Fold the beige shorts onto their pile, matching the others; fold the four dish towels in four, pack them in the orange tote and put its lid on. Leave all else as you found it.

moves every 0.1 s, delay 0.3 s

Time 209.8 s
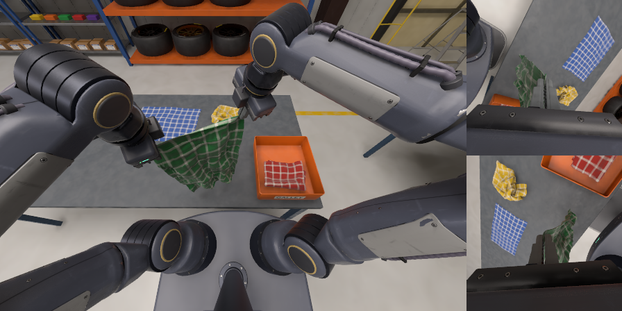C558 R506578333483594531542535417003e573529262 L449578304484594531458465584002e420538220 E500558

R512504464495514498500 L499503496494513500500
R512504461495514498500 L499504497495513500500
R511505462495514498500 L499505497495513499500
R509506465494515498500 L499505498495513499500
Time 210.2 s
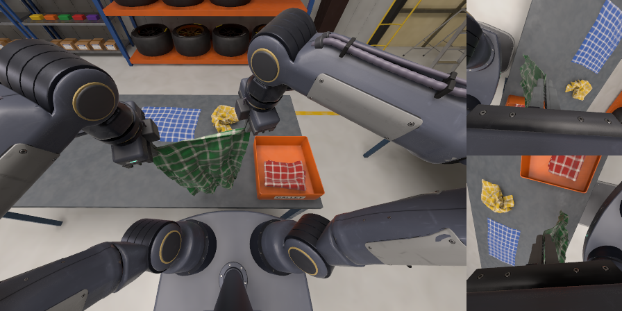C558 R510579320492596527527528408003e576529257 L449579303491596526473472592002e418539220 E500558

R507507472494515498500 L499506498495514499500
R506508481495514498500 L499507499495513500500
R505510491496509499500 L498511500497508500500
R504514499498504499500 L498514502
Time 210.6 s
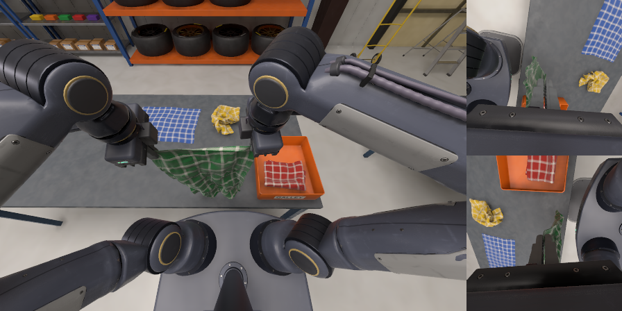C558 R513581306498598521509521403003e580531252 L450581302497598521490479597002e416539221 E500558

R504519504 L499518505
R504522506 L498521507
R504524508 L498523509
R503524509 L498524510499500501500
